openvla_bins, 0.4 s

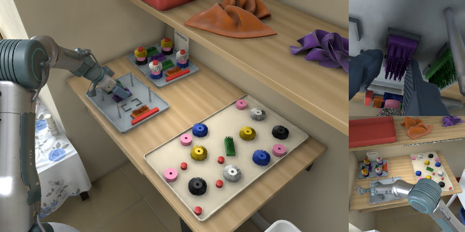R -223 -108 1220, 40 29 87, -64 -59 49, 33. Base. Camera 816, -1 -71 -70

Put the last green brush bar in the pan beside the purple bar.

134 100 94 128 128 128 94 128 128 128
